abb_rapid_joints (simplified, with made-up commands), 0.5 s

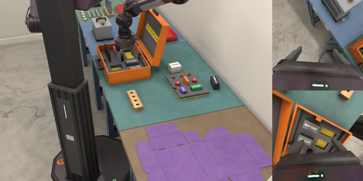R joints 51 46 -107 118 -58 -44 82, 226 -147 914, 0 0 -100, -95 32 0, 95. L joints -22 -9 38 119 -62 -68 26, 338 337 969, 34 0 -94, 0 -100 0, 110. Torso joints 943. Base. Camera -1229 -908 1817, 74 36 -57, 42 -91 -3
T_ROB_R: MoveAbsJ [50.8,45.9,-106.6,117.7,-58.4,-44.3,81.6], v10, fine, tool0;
T_ROB_R: g_MoveTo 94.5;
T_ROB_L: MoveAbsJ [-22.2,-8.6,38.0,118.5,-62.4,-68.3,26.0], v10, fine, tool0;
T_ROB_L: g_MoveTo 110.0;
Set_torso [943.3];
Set_base [0.0,0.0,0.0];

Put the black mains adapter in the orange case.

T_ROB_R: MoveAbsJ [45.8,64.9,-108.2,122.4,-42.3,-44.0,80.4], v200, fine, tool0;
T_ROB_L: MoveAbsJ [-22.1,-8.6,38.0,118.5,-62.4,-68.4,26.0], v10, fine, tool0;
Set_base [-0.1,0.0,0.0];
